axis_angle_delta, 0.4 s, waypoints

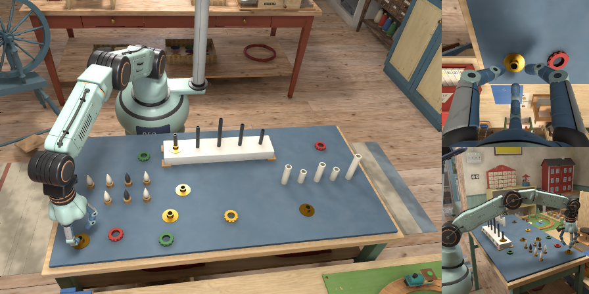R 616 -202 69, 1 0 -100, 50 86 1, 38, tips 0 -27 147, 24 14 147, -23 14 147. Base. Camera 1187 59 913, -71 15 -69, 15 99 6

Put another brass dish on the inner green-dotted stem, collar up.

position: 0.0 -0.2 -2.4; gripper: 3.9; thumb: 0.0 -0.1 0.0; index: 0.0 0.0 0.0; middle: 0.0 0.0 -0.1
base: 0.0 0.0 0.0
